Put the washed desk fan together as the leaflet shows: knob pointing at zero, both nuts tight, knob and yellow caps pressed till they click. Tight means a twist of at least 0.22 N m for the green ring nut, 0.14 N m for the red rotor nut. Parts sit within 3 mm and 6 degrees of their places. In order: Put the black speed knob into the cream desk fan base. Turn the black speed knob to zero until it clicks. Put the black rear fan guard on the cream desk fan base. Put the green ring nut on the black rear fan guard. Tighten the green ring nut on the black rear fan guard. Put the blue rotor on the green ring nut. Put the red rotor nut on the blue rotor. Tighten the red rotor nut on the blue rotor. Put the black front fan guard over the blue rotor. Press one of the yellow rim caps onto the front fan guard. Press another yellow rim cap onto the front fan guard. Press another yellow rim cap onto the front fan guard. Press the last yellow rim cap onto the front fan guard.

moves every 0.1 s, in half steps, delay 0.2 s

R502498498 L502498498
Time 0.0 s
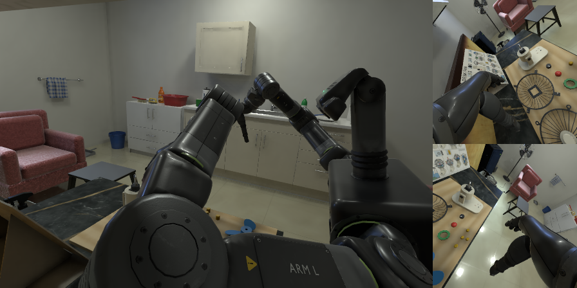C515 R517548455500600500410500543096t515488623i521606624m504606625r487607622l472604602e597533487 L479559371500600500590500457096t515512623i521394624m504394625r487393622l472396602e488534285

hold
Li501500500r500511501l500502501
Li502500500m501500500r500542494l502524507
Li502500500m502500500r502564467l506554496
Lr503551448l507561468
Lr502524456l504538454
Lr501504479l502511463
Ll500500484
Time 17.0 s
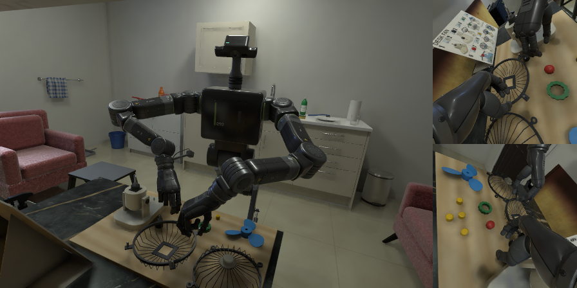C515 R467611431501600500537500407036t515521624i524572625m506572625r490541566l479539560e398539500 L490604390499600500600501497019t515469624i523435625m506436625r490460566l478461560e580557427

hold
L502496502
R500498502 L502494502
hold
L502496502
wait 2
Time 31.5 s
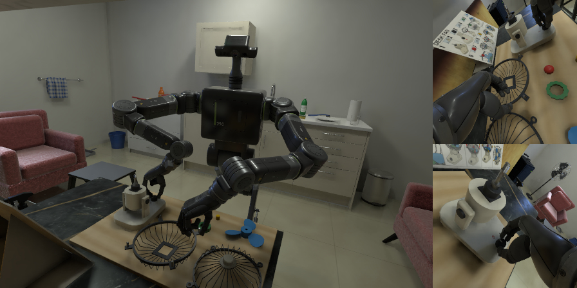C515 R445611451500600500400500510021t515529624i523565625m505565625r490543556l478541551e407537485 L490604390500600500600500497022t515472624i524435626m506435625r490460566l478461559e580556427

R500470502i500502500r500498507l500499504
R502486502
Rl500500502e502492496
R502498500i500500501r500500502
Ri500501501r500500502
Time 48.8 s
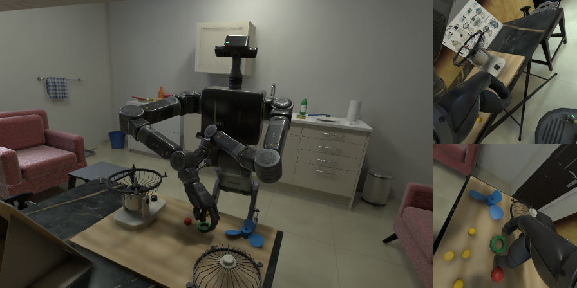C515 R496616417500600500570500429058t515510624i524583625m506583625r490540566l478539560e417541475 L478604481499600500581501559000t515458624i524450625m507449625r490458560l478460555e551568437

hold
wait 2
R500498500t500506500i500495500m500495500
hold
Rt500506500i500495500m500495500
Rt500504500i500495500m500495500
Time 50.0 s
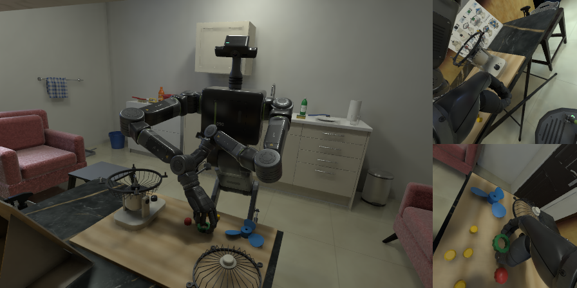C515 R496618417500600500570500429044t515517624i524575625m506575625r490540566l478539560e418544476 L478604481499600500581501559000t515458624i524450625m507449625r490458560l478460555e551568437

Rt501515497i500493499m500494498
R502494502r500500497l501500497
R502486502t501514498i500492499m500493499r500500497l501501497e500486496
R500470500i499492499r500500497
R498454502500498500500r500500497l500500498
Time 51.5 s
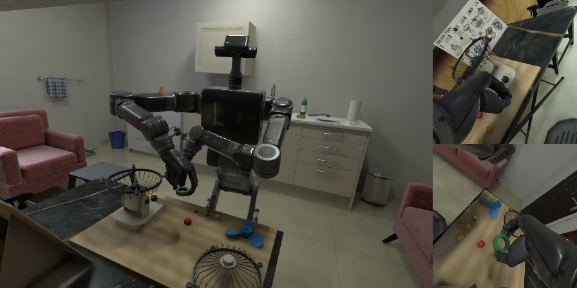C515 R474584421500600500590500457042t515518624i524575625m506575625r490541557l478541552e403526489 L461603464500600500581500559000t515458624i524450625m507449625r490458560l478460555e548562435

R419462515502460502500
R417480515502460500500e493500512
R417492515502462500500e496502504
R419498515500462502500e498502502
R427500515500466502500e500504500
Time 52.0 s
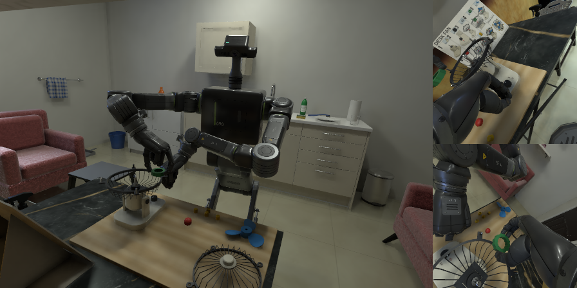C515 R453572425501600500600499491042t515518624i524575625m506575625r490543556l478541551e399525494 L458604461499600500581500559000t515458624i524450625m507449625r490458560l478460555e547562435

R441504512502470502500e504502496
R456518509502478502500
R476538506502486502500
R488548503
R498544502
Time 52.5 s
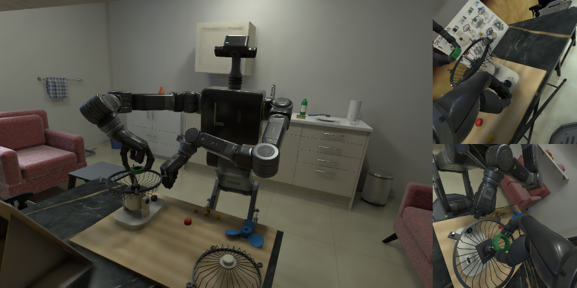C515 R436573428500600500598500518042t515518624i524575625m506575625r490543556l478541551e399526494 L458604461499600500581501559000t515458624i524450625m507449625r490458560l478460555e547562435

R502528502
R502512502
hold
hold
hold
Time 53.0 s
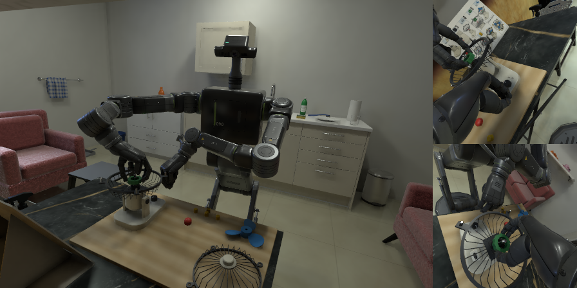C515 R434582428500600501598500521042t515518624i524575625m506575625r490543556l478541551e400530494 L458604461499600500581501559000t515458624i524450625m507449625r490458560l478460555e547562435

hold
hold
R504496502
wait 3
R504506502
R504516502
R504518502
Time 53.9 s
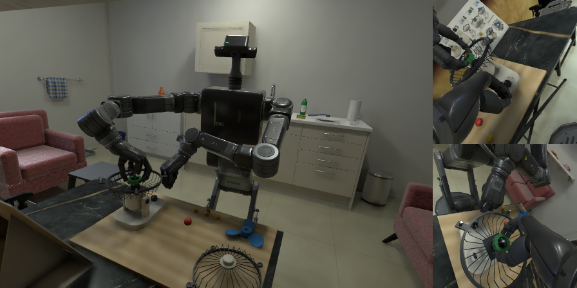C515 R434582428500600501598500521042t515518624i524575625m506575625r490543556l478541551e400530494 L458604461499600500581501559000t515458624i524450625m507449625r490458560l478460555e547562435

R502512502
R502508502
R502506502
R502504502
Rt499514498
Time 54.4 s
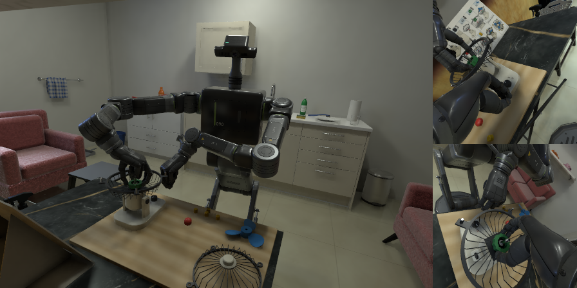C515 R434586428500600501598500521042t515518624i524575625m506575625r490543556l478541551e400532494 L458604461499600500581501559000t515458624i524450625m507449625r490458560l478460555e547562435

hold
hold
L504500496495498508500
R502500500500504500500 L503502490485498519500
R502500500500526500500e487496523 L505508480472500536500
R502500500500554500500 L502510472463500551500
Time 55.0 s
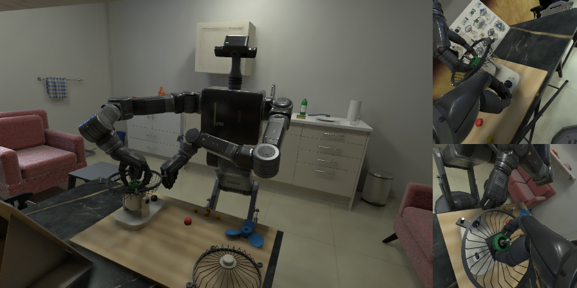C515 R434587428500600501598500520042t515518624i524575625m506574625r490543556l478541551e400532494 L458604460496600497580505559000t515458624i524450625m507449625r490458560l478460555e548562435

R502500502500582500500 L498514464456500561500e563550512
R502500502498598500500 L491518458454500563500e555556520
R502500500498602500500 L477524455459502555500e534548526
R502500500498600500500t502515497 L465526452469502544500e510540529
R502500500498590498500 L469524462480500529500e495526522
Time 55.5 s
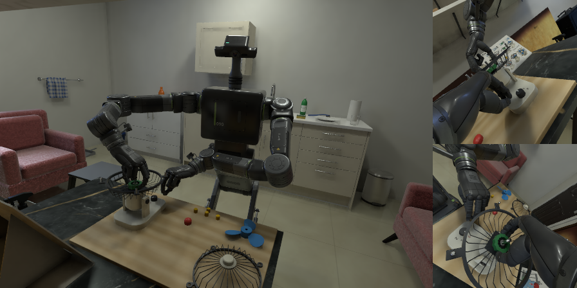C515 R434587428500600501592500461042t514518624i524574625m506574625r490543556l478541551e393531506 L455607450453581465565558548000t515458624i524450625m507449625r490458560l478460555e561572437

R502500500498580498500 L482522477489500515500
R504500500500576500500 L491518487
R504500500500576500500 L496516494498500502500
R504500500500576500500 L500514498
R504500500500578500500 L502512500
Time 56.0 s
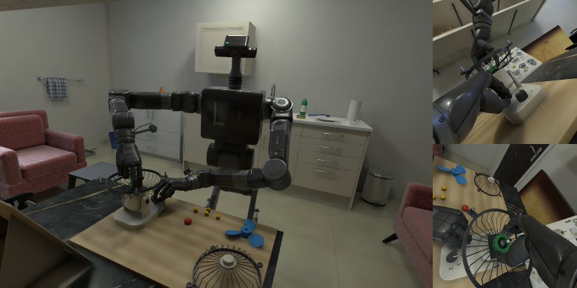C515 R434587428500600500541500409042t514518624i524574625m506574625r490543556l478541551e389527518 L449613443440567456554574539000t515458624i524450625m507449625r490458560l478460555e561578441

R504500500500586500500 L502510500t501495499i499504499m499502499r500500501
R502500500500594500500 Lt501491497i498507498m499505497r500500499l500500499
R504500500500602502500t504515498i500494499 L500506498t501490496i498508497m499507496r500499498l500499498
R504500498502606502500e532506412
R504500498502608502500 Lr500499497l501499498
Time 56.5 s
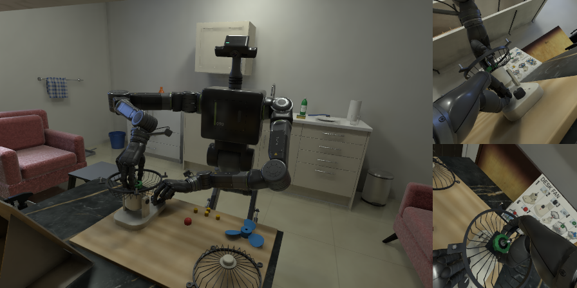C515 R434587429501600499469500405042t513518624i524574625m506574625r490543556l478541551e391528514 L449614443439566456554575539000t515454623i524449626m506448625r490458560l478460555e561579442

R504500500502608502500 Lt502492496m499506497l500499498
R504500500502608502500t505515498m499493498e554512410 Lt501499499i499503499m500502499r499499498
R504502500502608500500e558484414 Lt501502501i499501500m500501500l500500499
R504500500502610500500e563454418 Lt501502501r500501501l501501501
R504500500502608502500e561440428 Lt501500500i499503499r500501503l501502502
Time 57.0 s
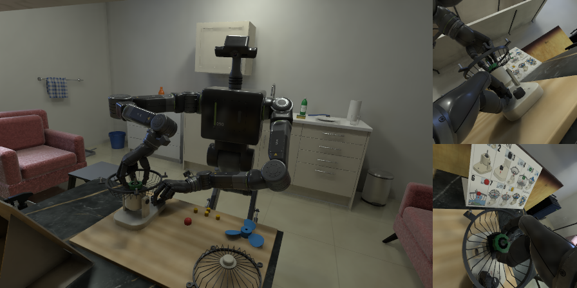C515 R434587429501600499405500469042t514518624i524574625m506575625r490543556l478541551e400531493 L448614443439566456554575539000t515454622i525449626m505448625r490457556l478458552e561580442

R502500500504606502500e562436438 Lt502495498i498506498m499504498l501501502
R502500498504602500500e559440450 Lt502492496i498508497m499506497r500499500l501500500
R502498498502572500500e542462467 Li498507497r500499498l500499499
Lt502495498i499505498m500504498l500499498
Lt501503501i500501500m501500500r500499498
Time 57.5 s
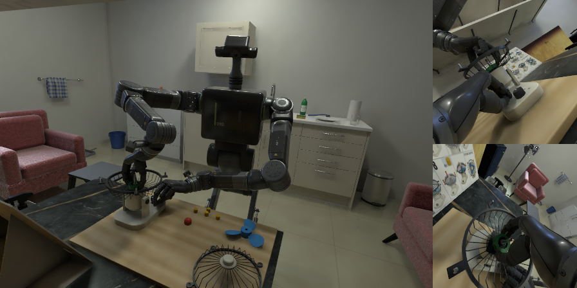C515 R434587428499600500417500556041t515519624i524575625m505575625r490543556l478541551e415517476 L448614443439566456554575539000t515454622i524450626m505449625r490458558l479459553e561580442

Lt501502501r500501500l500501500
Lt501497498i498505498m500503498r500501501l500501501
Rt502508499i499496499m500496499 Lt501493497i497507497m500506497r500500501
Rt500501500i500499500m500499500e504488500 Lr500499499l500499499
R502500500500498500500t500499500i500501500m500501500 Lt501496498i499504498m500503498r500499498
R502500500500496500500t500499500i500502500m500502500e506486498 Lt500504501i500500501m500499501
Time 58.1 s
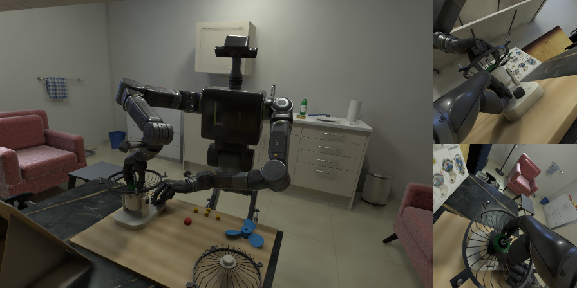C515 R434587428499600500421500561042t515518624i524576625m505575625r490543556l478541551e417515475 L448614443439566456554575539000t515453621i525450625m505449624r490458558l478459552e561580442

R502498500502490500500t501498500i500502500m500502500e506482500 Lr500500501l501500501
R502492502502482498500t501497500i500503500m500502500 Lt500502501i499501500m500501500r500501503l501501502
R502488502500460498500t500495500i500503500m500504500r500499502l500499502 Lt501497499i498505498m500504498
R502492504500428500500t500497500m501503500r500498506l501498505 Lt501493497i498506498m500505497r499500500
R502494502500402500500r500499505l500499504 Lr500499498l500499499
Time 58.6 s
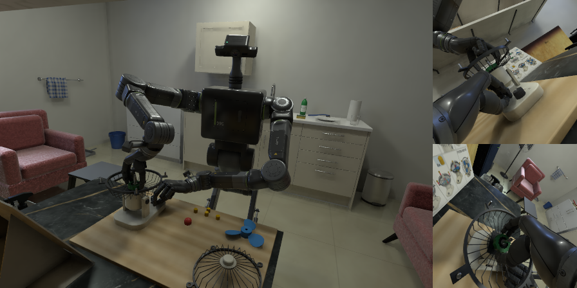C515 R434587428500600500415500553049t515515624i524579625m505578625r490543556l478541551e418511475 L448614443439566456554575539000t515454621i525449626m505448625r490458558l478459553e561579443

R502496502500392500500r500499503 Lt501497498i499504498m500503498l500499498
R502498502500392500500r500500502l500500502 Lt500505502i500501500m500499501r500499498
R502496500500392500500r500500502 Li500500501r500501500l501500500
R502498502500392500500r500500502e445490578 Lt500503501i499501500m500501500r500501502l501501502
R502496502500390500500r500500502l501500502 Lt500497499i498504498m500504498
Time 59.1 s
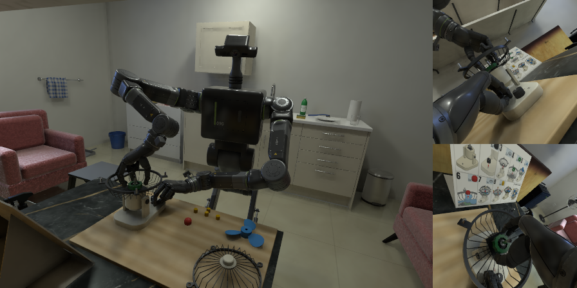C515 R435586428500600500405500470053t515513624i524580625m506581625r490541562l478540556e409507485 L448614443440566456554575539000t515454620i525449626m505448625r490457556l478458551e561579443

R502498502500392498500r500500502e440522596 Lt501494497i498506497m500506497r499500500l500500501
R500496500500392498500r500500502e444542596 Ll500499499
R498498500498398500500l500500501 Lt500501500i500501500m500501499r500499497l500499498
R500498500498410500500r500499501 Lt501498500i499501500m501502499r500499498
R502500500500420498500 Lt502493498i498503498m500504498
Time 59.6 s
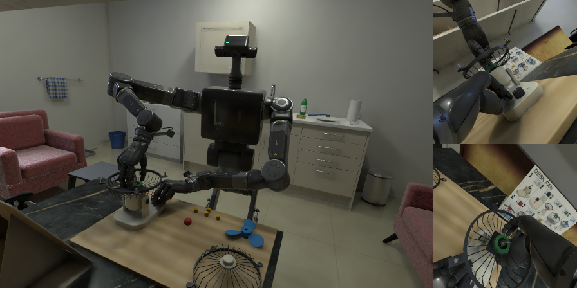C515 R435586428500600501470501405053t515513624i524580625m506581625r490541565l479540559e395510506 L448614443440567456554575539000t514454620i525452625m505450625r490458558l478459552e561579443

R502496498500428498500 Li498505497m500505497
R498496498500434498500 Lt501493498i498506497
R498498498500438498500e494522506
R500498500498440500500e492548507
R502500500498434500500e494564496
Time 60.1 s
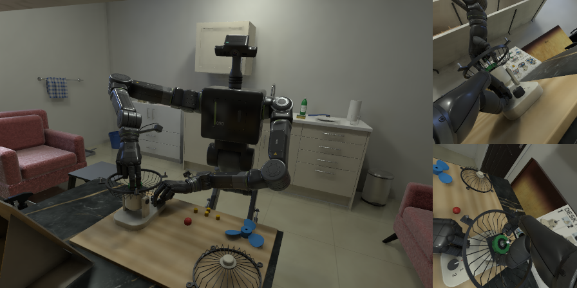C515 R434586428500600501535501406053t515513624i524580625m506581625r490540566l478540559e392511515 L448615443440567456554575539000t515452620i525450625m505449625r490457556l478458551e561579443

R502496500500426500500e499570484 Li497508497m501506497
R502496500500418500500e506562472 Lt501498500i497505498m501504498
R502500502500408500500 Lt501497500r500500501l500500501
R502498500500398500500 Lt501499501i498504499
R502498500500390500500 Lt501498500i498506498r500501501l501501501
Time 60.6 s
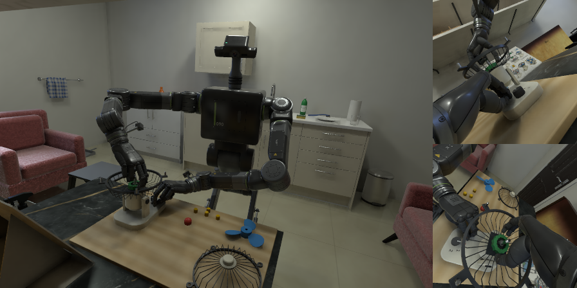C515 R434586428500600500584500446053t515513624i524580625m506581625r490540566l478540559e391525513 L448615443440567456554575539000t515452621i524449625m506449625r490457556l478458551e561580442

R504498500500400500500 Lt501497499
R504498502500438500500e529500448 Lt501496498i498508497m500506497
R502498502 Lt501495498r500500499
R498498502500496502500 Lt501494498i497508497m500507497r500499499l500499499
R500498502
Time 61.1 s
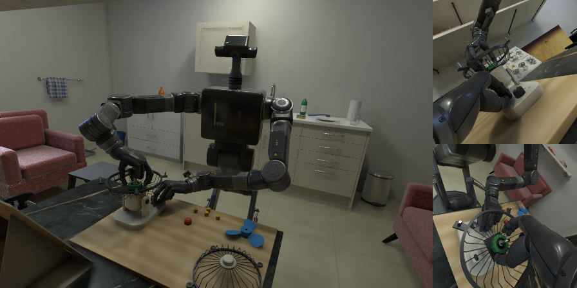C515 R435586428501600500599499517053t515513624i524580625m506581625r490540566l478540559e399530495 L448615442440567456554575539000t515451621i525449626m506448625r490458558l479459552e561580442

Rt500501500i500499500m500499500 Lr500499499
R502500500t500505500i500495500m500495500
R502504500500502500500
R502506502t500505500i500495500m500495500
R502502502500504500500t500504500i500495500m500495500
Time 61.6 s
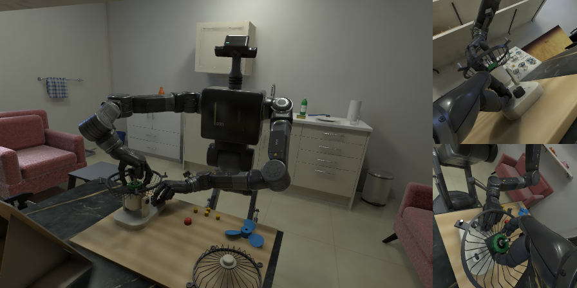C515 R434586428500600500598500517048t515515624i524578625m506578625r490540566l478540559e399530495 L448615443440567456554575539000t515451622i524448626m506448626r490457556l478458551e561580443

R502498502500504502500t500499500i499500500m500495500
R502498502500504502500t501501500i500499500m500499500
R502498500500504500500t501507499i499497499m500498499r500500499 Lt500502501i499504498m500503498r500499498l500499498
R500498500500504500500t502513498i500494499m500496498r500500497l501500497 Lt500504501i500503499m499501499r500501500l500501500
R500498500500520500500t502516497i499493499m500494498 Lt500505501r500501502l501501502
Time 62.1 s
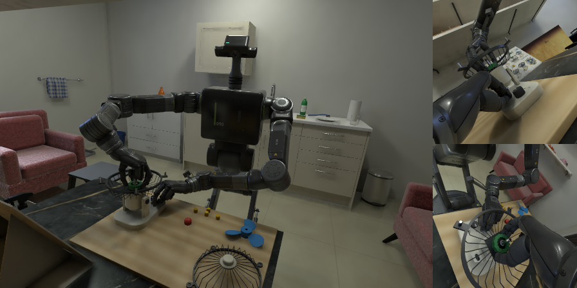C515 R435587428500600500599500514044t514516625i524576625m506575626r490540566l478540559e399530495 L448615443440567456554575539000t515451622i524448626m506448626r490457556l478458551e561580443

R502498502500546500500t501514498m500493498r500500497 Lr500502504l501502503
R502498502500574500500t501514498i499491499r500500497l501500498e468492562 Li499503499l501501503
R502498502498598502500l500500498 Lt500502500i499504499m500502499r500501502
R502498502498604502500i499492499r500500497l500500498e469474576 Lt501497498i498506498m499505498
R502498502498594500500 Lt501499499i498505498m499504498r500499498l500499498
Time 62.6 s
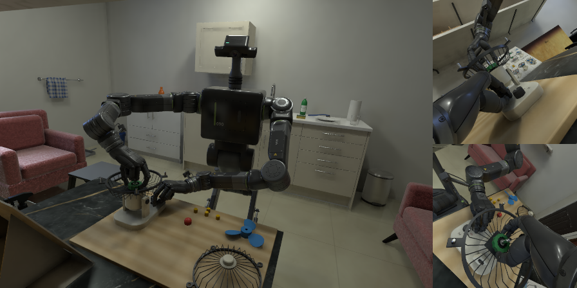C515 R434587428500600501597500476041t514518624i524575625m507574625r490540561l479540556e395530502 L448615443440567456554575539000t515452621i525448626m505448625r490459559l479460554e561580443

R502498500500586500500r500501497l500501498e487466543 Lt500505501i499501499m500501500
R502498500500580500500 Lt501501500i499503499m501502499r500499499l500499499
R502498502500574500500 Lt501495499i498506498m501504498
R502498502498572500500t503515498r500501498l500501498 Lt501494499m500506497r499500499
R504500502500572500500e502484498 Li497507497l500500499
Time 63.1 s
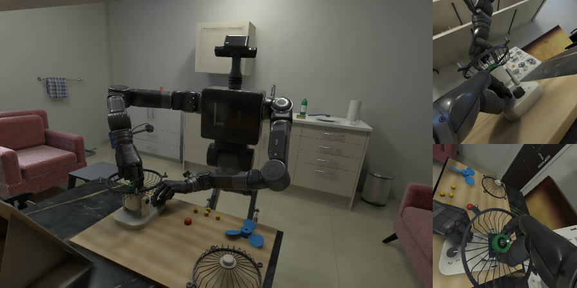C515 R434587428500600501552501414041t514518624i524574625m507574625r490541558l478541553e390522516 L448615443440567456554575539000t515452620i525449626m505449625r490458558l478459552e561580443

R504498502500576500500 Lt501494498r500499498
R504498500500580500500r500502499 Lm501506497
R504500500500590500500 Lr500499499l500499499
R504498500500604500500e525502428 Lt502494498i498507497
R504498500500614502500
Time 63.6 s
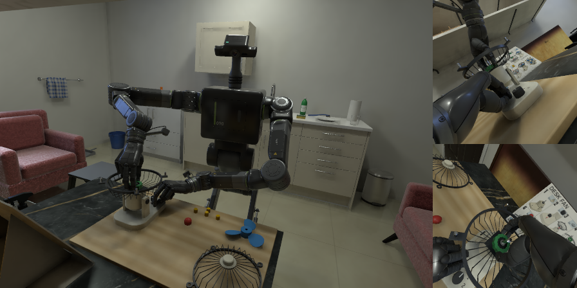C515 R434587428501600500487500401041t514518625i524574625m507574625r490542556l478542551e390520515 L448615443440567456554575539000t515451621i524449626m505449625r490457556l478459551e561579443

R502498500500618502500
R502498498502618502500e554506400
R502498500502618502500
R504500500502618502500e564492412
R504500500502616500500e569462421
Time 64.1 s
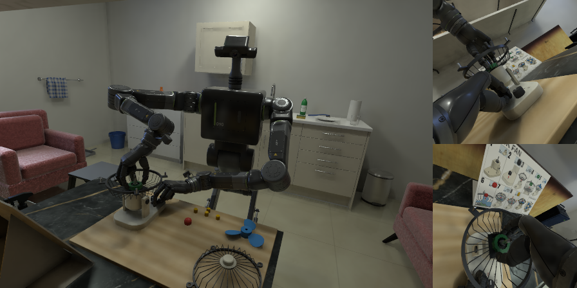C515 R434587429501600499410501456041t513517625i524574625m506574625r490543556l478542551e399522495 L448615443440567456554575539000t515451621i525449625m506449625r490457556l478458551e561580442

R504498500504618500500e575442427
R504498500504618502500t505516497m499494499e570448441
R504498500502590502500e550472461
R502498500500546500500
R502498500
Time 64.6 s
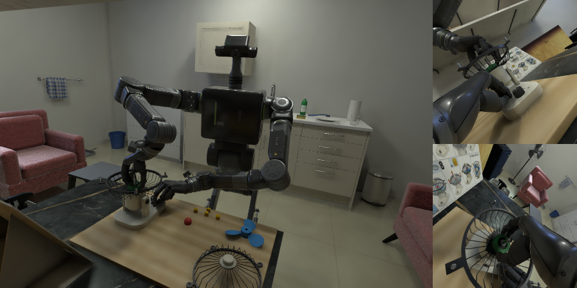C515 R434588429500600500415500552041t513518624i523574625m506574625r490543556l478542551e415513477 L448615443440567456554575539000t515451621i525449626m506449625r490457556l478458551e561579443

hold
hold
R502498500502500500500t503510498i500494499m500495499
R502498500502498500500t501503500i500498500m500499500
Rt500499500i500501500m500501500
R502496500500494498500t500499500i500502500m500502500
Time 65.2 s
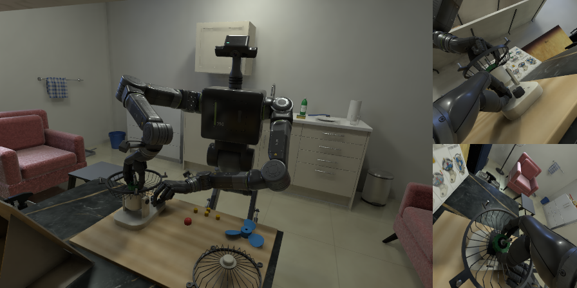C515 R434588429499600499421500561041t514518624i523575625m505574625r490543556l478542551e418512475 L448615443440567456554575539000t516451621i525449626m506449625r490457556l478458551e561579443

R502494500500486498500t500499500i500502500m500502500 Lt501497499i498506498m500505497r500499499l500500499
R502490500500472500500t500498500i500503500m500502500 Lt499504501i499502499m500501499r500500499
R502492502502440500500t501496500i500504500m500504500r500499502l500499501e487476517 Lt499505501m499501499r500501501l501501501
R502494502500410500500r500498504l500499504e476472530 Li499502499r500502503l501501503
R504498504500394500500m501503500l500499503 Lr500501504l501501503
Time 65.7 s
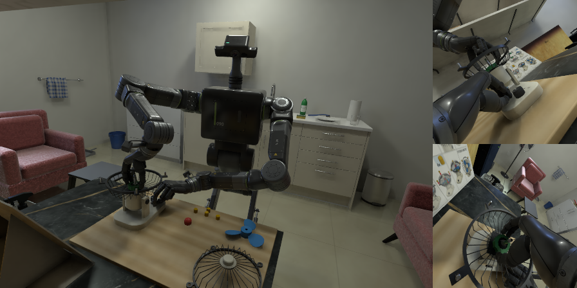C515 R434587428500600499415500553046t513516624i524577626m505577625r490543556l478542551e417511476 L448615443440567456554575539000t516451621i525448626m507448626r490456555l478458550e561579443

R504498502500392500500r500499506l501499505e455478553 Lm500501500r500501503l501501503
R502498502500392500500t501500500
R502496500500392500500l500500503 Li500502500
R502498502500394500500r500500502l500500502e437516584 Lr500500501
R502498502500392500500r500500502l500500502 Lt499505501
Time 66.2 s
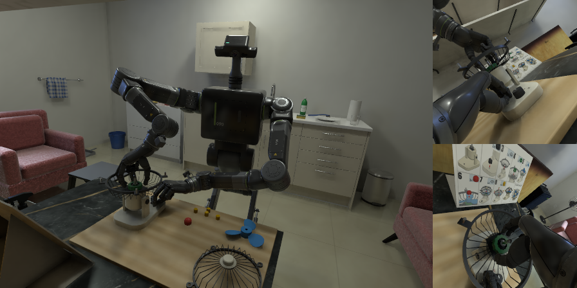C515 R434587428500600500405500467053t514512624i524580626m506581625r490541563l479540556e408505487 L448615443440567456554575539000t515452621i525448626m505448626r490458560l479460554e561579443

R502498502500392500500e440540596
R502494500498394498500r500500502 Lt499501499i498504498m499503498
R500498502498406498500l501499501 Lt500495498i498507498m499505497r500500498l500500499
R500502502500418498500 Lt499501500i499502499m500501499r500499497l500499498
R500498500500426498500e496490524 Lt499505502i499500500m500499500
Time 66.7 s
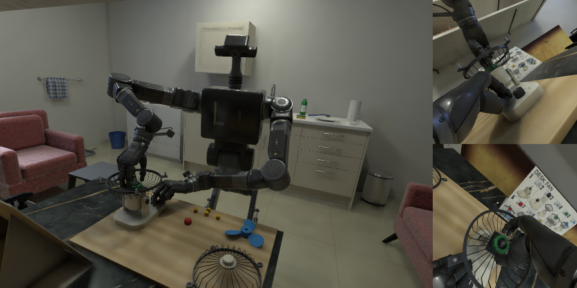C515 R435586428500600501472501404053t515512624i524580626m506581625r490541565l478540559e394511509 L448614442440567456554575539000t515453621i525449626m505449625r490458561l479460555e561579443

R498496498500432498500 Lt500502501i498503499m501501499r499500500l501500500
R498496498498438500500e495514510 Lt500500501m500503499r500501501
R500496498498440500500e488544507 Lt500499500i498505498l500500501
R502500500500436500500e492562501 Lt500498500i498505498m500504498
R502498500500428500500e495572490 Lt501497500i498506498m501505498r500499499l500500499
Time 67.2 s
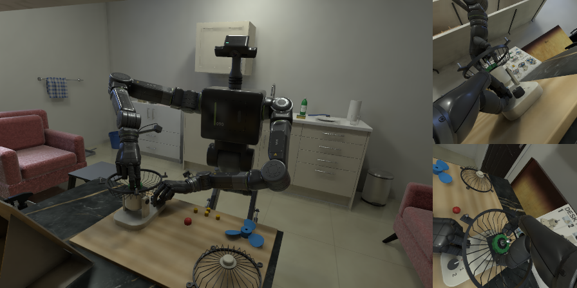C515 R434586428500600501535501406053t515512624i524580626m506581625r490541566l479539560e392511515 L448615443440567456554575539000t515452620i525449626m505448625r490458559l479459553e561580443

R502498500500422500500e503568478 Lt501495499i498507497m501505497l500500499
R502500502500412500500 Lt501494499i497508497m501506497r500499498l500499498
R502496500500400500500 Lt501494498
R502498500500394500500 Lr500499498
R504498500500390498500
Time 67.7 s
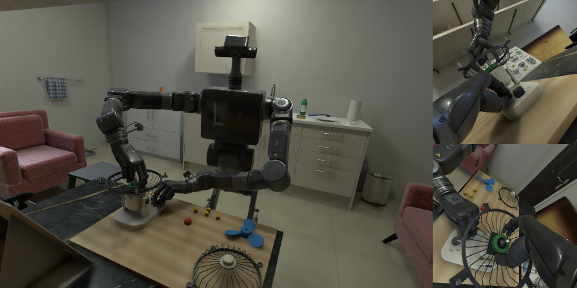C515 R434587428500600501585501447053t515512624i524580626m506581625r490541566l479539560e392526511 L448615443440567456554575539000t515451621i525449626m506449625r490458558l478459552e561580442

R504498500500420498500
R502498500500462500500 Ll500500499
R500498502
hold
hold
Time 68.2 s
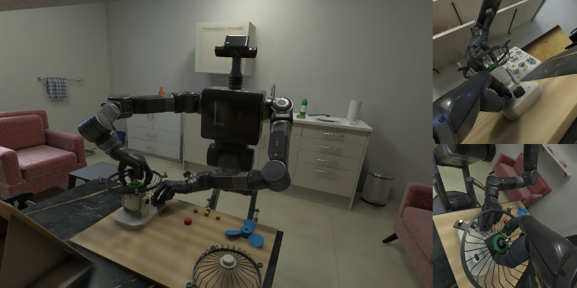C515 R434587428501600500599499517053t515512624i524580626m506581625r490541566l479539560e399531495 L449615443440567456554575539000t516451621i524448626m507448626r490457556l478458551e561580443

Lt500499500i498506498m499504498r499499498l500499499
Rt500501500i500499500m500499500 Lt500505501i499503499m499501499r499500500l501500500
R502500502500502502500t500505500i500495500m500495500 Lr500501502l501501502
R502504502 Li500503499r500502504l501502503
R500504502500502500500t500505500i500495500m500495500 Lm499501500l501501503
R502502502500504500500t500504500i500498500m500495500 Lr500501502
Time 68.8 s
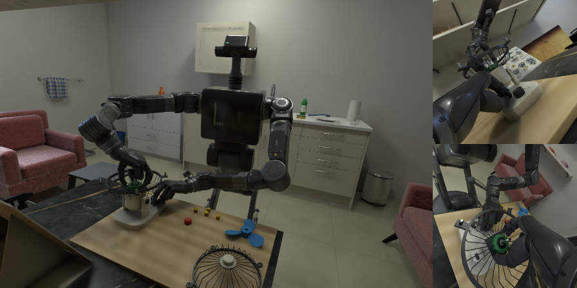C515 R434587428500600500599500516051t515514624i524579626m506579625r490541566l479539560e399530495 L448615443440567456554575539000t515452621i524448626m506448625r490457556l478458551e561580443

Rt500499500i500499500m500498500 Ll501500502
R502498502500504500500t500504499i500497499m500498499r500500499l500500499 Lt500505501r500500501
R500498500500504500500t501510498i499494499m500496498r500500497l500500498 Lr500500501l500500501
R500498500500506500500t502515498i499492499m500493498l500500497 Li499502499
R502498500500522500500r499500497l501500497e489492519 Lt500501500i499503499m500502498
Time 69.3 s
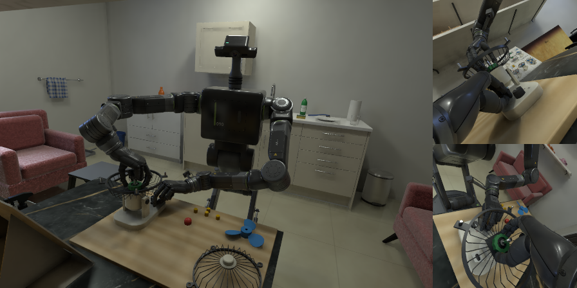C515 R434587428500600500599500514044t515517624i524576626m506575626r491541566l479539560e399531495 L448615443440567456554575539000t515452621i525448626m505448626r490459560l479460554e561580443

R502498502498548502500i499491499m500492498r499500497 Lt501496498i498505498m500504497r500500499l500500499
R502498502498578502500t501513498r500500497l501501497 Lt501495498i498506498m500505497r500499498l500499498
R502500502500600500500r500500497e465486578 Lt500499500i498504499m500503499r500499497
R502498502500600498500r500500497l500500498 Lt501495499i498506498m500505498l500499498
R502498502500592500500r500501497l500500498e480468559 Lr500499497l500499498
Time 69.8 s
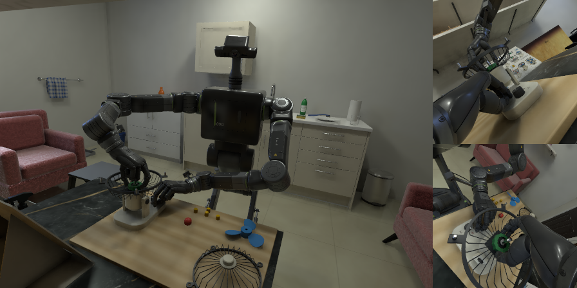C515 R434588428499600500598501482041t515518624i524575625m507574625r490540561l479539556e395530503 L448615443440567456554575539000t515452620i525449626m505449625r490458559l478459554e561580442

R502500502500584500500 Lt501494498i497507497
R502500500498576500500 Li497508497m501505497
R502500502498572500500r500501498l500501499 Lt501495498i497507497
R504498502500570500500 Lt501500501i498505498m501502498r500500501l501501501
R504500502502574500500e500506500 Lr500501502l501501502
